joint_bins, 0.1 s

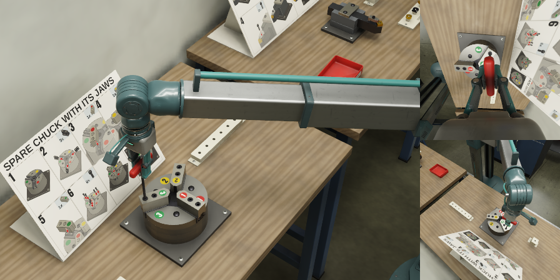R joints 49 97 240 240 0 -97 125, 668 -701 237, 0 0 -100, 11 -99 0, 14. Torso joints 687. Base. Camera 1376 56 1390, -55 -43 -72, -61 79 -1

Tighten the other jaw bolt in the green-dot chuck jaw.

128 128 128 128 128 128 83 0 128 128 128 128
